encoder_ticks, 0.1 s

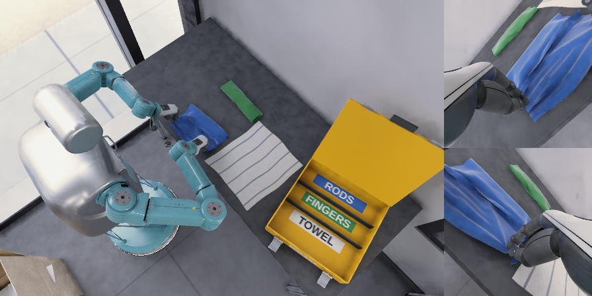R joints 73 44 -88 127 29 -79 77, 451 -126 43, 0 0 -100, 99 17 0, 0, tips 16 47 122, 25 53 125, 4 51 123. L joints 66 33 -82 125 25 -92 80, 443 83 44, 0 1 -100, -100 9 0, 0, tips 13 -48 123, 22 -49 125, 5 -48 124. Torso joints 264. Base. Camera 230 -642 1339, 21 33 -92, 77 -63 -4
2881,2551,1045,3493,2382,1153,2927,0,16,47,122,25,53,125,4,51,123,2803,2426,1119,3468,2333,1007,2958,0,13,-48,123,22,-49,125,5,-48,124,264,0,0,2048

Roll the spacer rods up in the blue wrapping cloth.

2887,2550,1051,3495,2392,1148,2924,0,19,67,112,19,35,117,4,45,120,2808,2429,1127,3471,2347,1010,2951,0,16,-52,121,21,-45,123,4,-47,124,264,0,0,2048
